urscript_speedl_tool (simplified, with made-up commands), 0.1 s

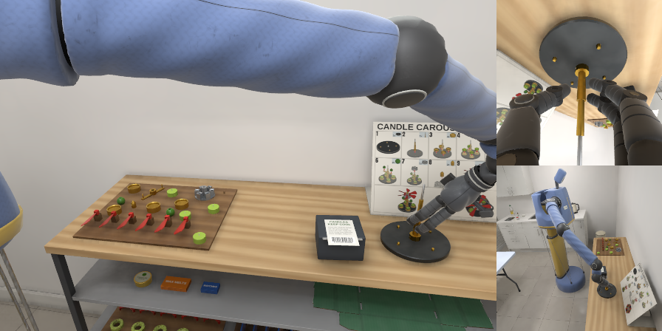R 446 558 828, -42 82 40, -68 0 -73, 30, tips 0 -27 176, 15 26 178, -15 25 178. Base. Camera 638, -2 41 91, 100 5 0

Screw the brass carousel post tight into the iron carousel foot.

speedl(in_tool([-0.004, 0.009, -0.003, 0.00, 0.00, 0.00]), a=5)
rq_move(209)
set_thumb([0.000, 0.027, 0.001])
set_index([0.000, -0.026, -0.002])
set_middle([0.000, -0.024, 0.002])
set_base([0.000, 0.000, 0.00])
